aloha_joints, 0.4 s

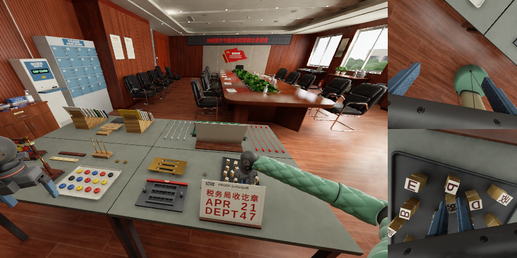R joints 15 65 -29 115 -117 89 -143, 599 -470 42, 0 0 -100, 4 100 0, 15. L joints 103 78 -104 125 -89 87 -134, 594 431 295, 0 0 -100, 0 -100 0, 110. Torso joints 753. Camera 147 -26 739, 84 -25 -48, -28 -96 0
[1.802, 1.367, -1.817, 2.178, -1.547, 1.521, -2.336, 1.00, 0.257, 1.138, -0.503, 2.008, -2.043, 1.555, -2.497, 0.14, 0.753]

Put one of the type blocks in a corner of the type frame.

[1.802, 1.368, -1.817, 2.179, -1.547, 1.521, -2.336, 1.00, 0.274, 1.155, -0.493, 2.029, -2.015, 1.577, -2.487, 0.00, 0.753]
